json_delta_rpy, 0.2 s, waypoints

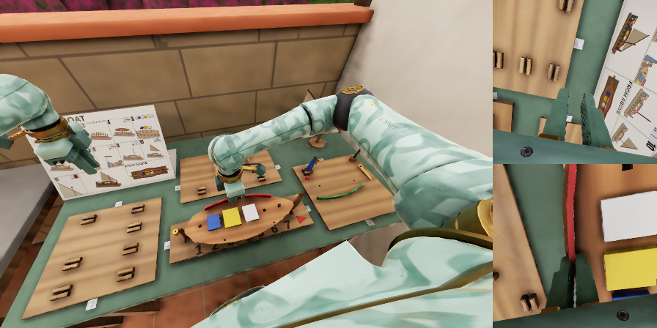R 405 -106 85, -2 0 -100, -100 10 2, 5. L 601 253 200, 0 0 -100, 99 -16 0, 16. Base. Head -24 49. Camera 135 -32 567, 60 -27 -75, -41 -91 0

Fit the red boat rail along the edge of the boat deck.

{"right": {"position": {"x": 0.0, "y": -0.1, "z": -1.9}, "grip": 0.00}, "left": {"position": {"x": -0.2, "y": -0.1, "z": 0.2}}, "base": {"forward": 0.0, "left": 0.1, "turn_left": 0.0}}
